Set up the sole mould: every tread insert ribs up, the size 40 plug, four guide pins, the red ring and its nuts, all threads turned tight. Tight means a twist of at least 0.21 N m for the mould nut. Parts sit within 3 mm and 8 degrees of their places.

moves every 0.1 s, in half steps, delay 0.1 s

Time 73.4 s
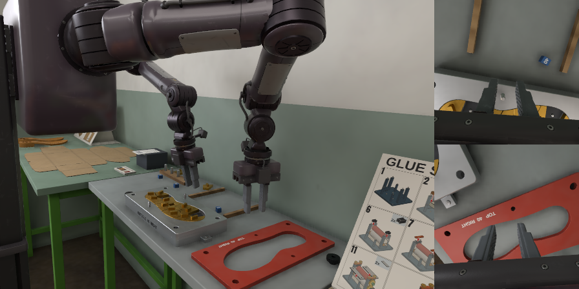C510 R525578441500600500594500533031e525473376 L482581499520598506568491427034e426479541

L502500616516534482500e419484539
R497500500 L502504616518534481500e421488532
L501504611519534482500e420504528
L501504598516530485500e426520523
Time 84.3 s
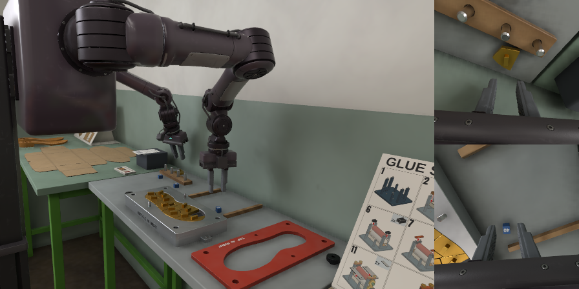C510 R502584493500600500594500533031e516481428 L460582594520593530416500554028e382481555

hold
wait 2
L501496494
L501496492
L502496493
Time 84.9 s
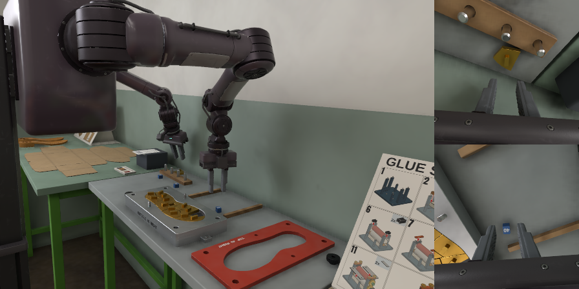C510 R502584493500600500594500533031e516481428 L460582594520593530416500554028e383481554

hold
hold
L498500497500498500500
L496510495495498504500
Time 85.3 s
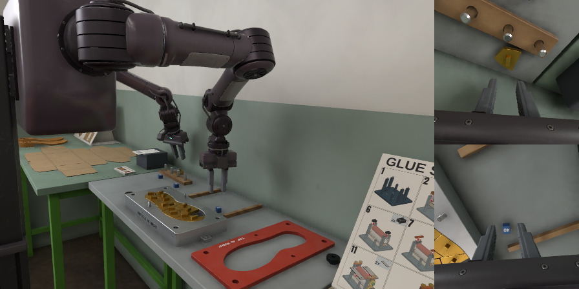C510 R502584493500600500594500533031e516481428 L460582594520593530416500554028e383481555

L498522494489498506500
L498534494488498507500
L498540494488498507500e549518497
L498538494492498506500
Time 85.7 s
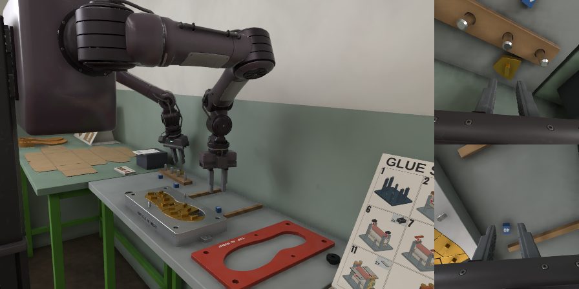C510 R502584493500600500594500533031e516481428 L460588593515596523415500552028e387483554

L499532496497500502500
L498526497
L498516497500500500472
L498506497
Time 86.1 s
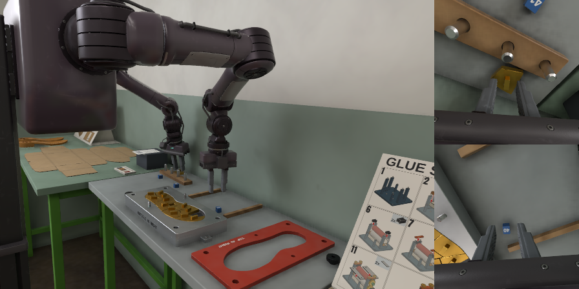C510 R502584493500600500594500533031e516481428 L460595593513597520415500552028e392486554

hold
hold
hold
hold
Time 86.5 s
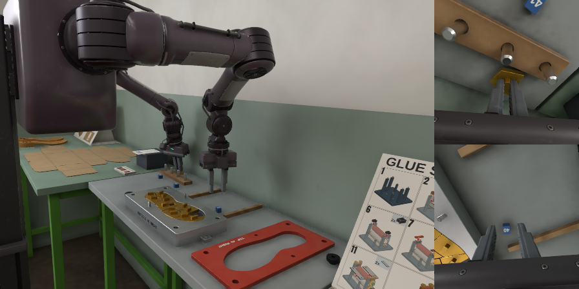C510 R502584493500600500594500533031e516481428 L460596593513597520415500552007e393487554

R501498494 L499496496
R506496488 L499486496
R514494479 L499474496500502500500
R527494463 L501464492501510502500
R542492447 L502458480504520505500
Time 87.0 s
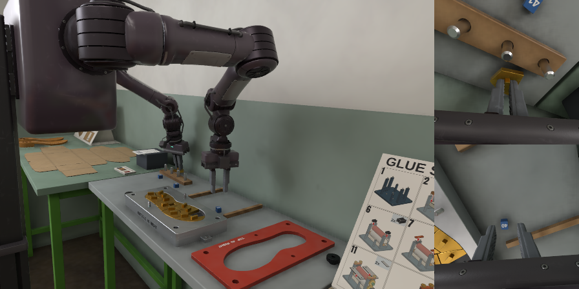C510 R504583490500600500594500533031e517481426 L460592593513597520415500553007e392486554

R555490431e525482442 L507454464507540509500e501468502
R562490420 L509454450508562514500e504464499
R565490418 L513456439511580517500e500476500
R565490418 L513460429513592520500
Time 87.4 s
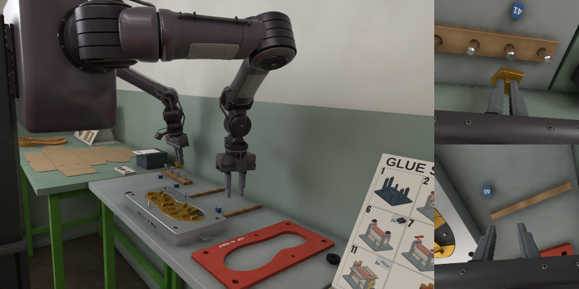C510 R516581475500600500594500533031e523477412 L462583584513597521441491580007e390479554

R565490418 L515462425512596521500
R564490419500498500500 L516466424512598521500e516484498
R557490427 L516474424513600523500
R545492441 L515478425513598523500
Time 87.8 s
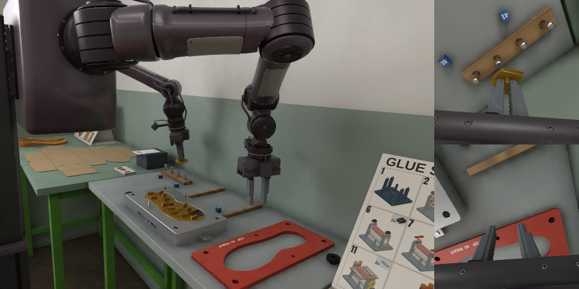C510 R531579458500600500594500534031e526474394 L465576568513597520514478597007e389474554

R532494460498500501500e499490476 L516480426513598520500
R519494475 L513484426512598521500e533492494
R507494489 L513486426512598521500
L515490425512598521500
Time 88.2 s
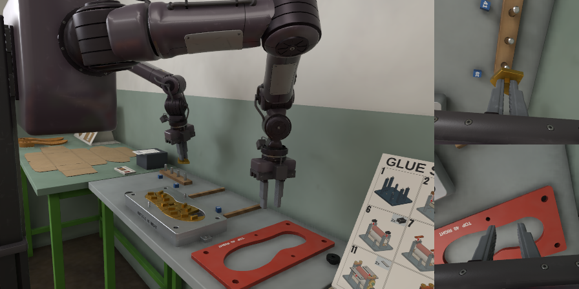C510 R537578450500600500594501534031e526472386 L469572552512597521579478557007e395471553

L515496425513598520500
L515496425513598520500e554478481
L515498425512598521500e561476474
L515500425512598521500e562478472
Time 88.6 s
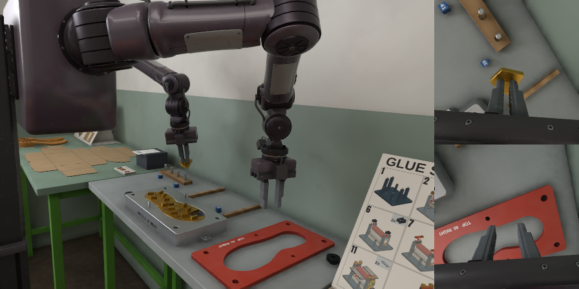C510 R537578450500600500594501534031e526472386 L472571535512597521598491484007e405466550

L515502425512600521500
L512504424512598521500
L513506426512598521500
L514508428513598520500e565486454
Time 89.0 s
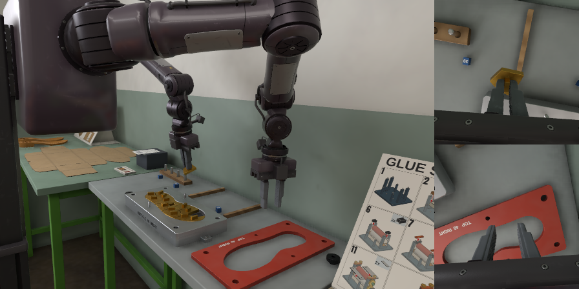C510 R537578450500600500594501534031e526472386 L476572518512597521560510420007e418462543

L513508426513598520500e566484445
L513508426512598521500e563486440
L513510426510598523500
L513510426512598521500
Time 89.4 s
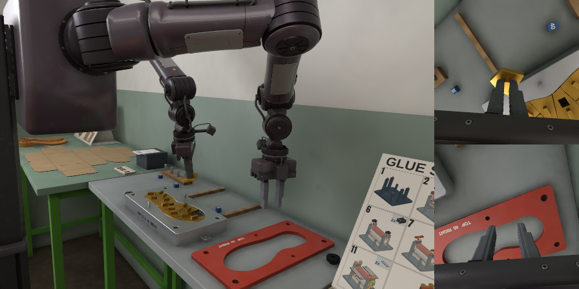C510 R537578450500600500594501534031e526472386 L479575502511597521486523404007e433459531

L513510426512598521500
L514510428512598521500
L513510426512600521500e539518446
L513510426511600520500e530548471
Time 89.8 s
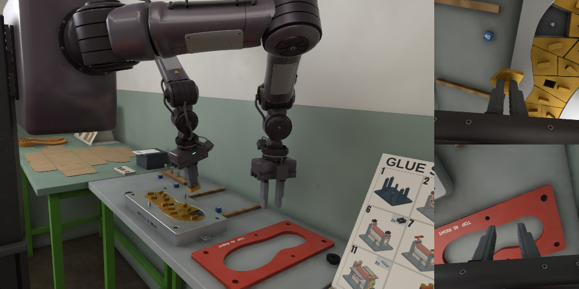C510 R537578450500600500594501534031e526472386 L483578486511597522421522443007e444457516

L511510427510598523500e528564478
L512510432512596521500e528562470
L510508439509586518500e525540460
L507506448508570514500e519526462
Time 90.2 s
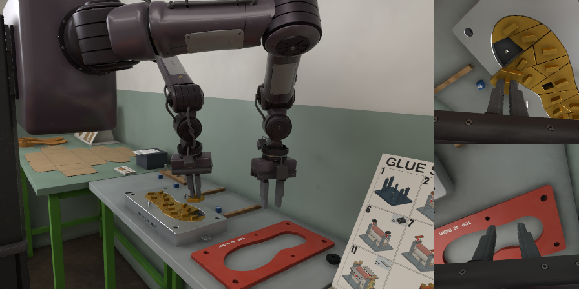C510 R537578450500600500594501534031e526472386 L486580470511597521401508514007e450469509

L504504463506548511500e511520476
L501504479503530508500
L499500493
L499498498500504500500
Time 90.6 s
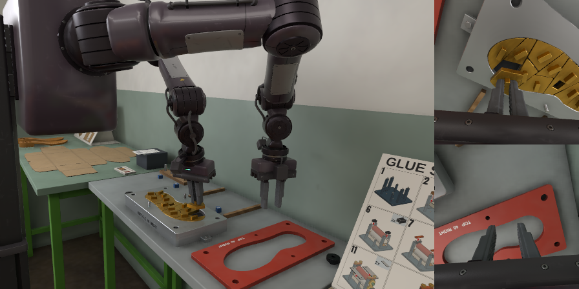C510 R537578450500600500594501534031e526472386 L487582462511597522411500545007e453473503

hold
hold
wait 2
R496498501 L495498504
L494498505
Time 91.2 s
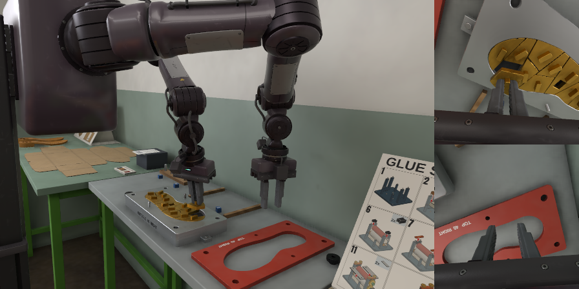C510 R537578450500600500594501534031e526472386 L488582462511597521411500546007e454472502

hold
R496498501
hold
hold
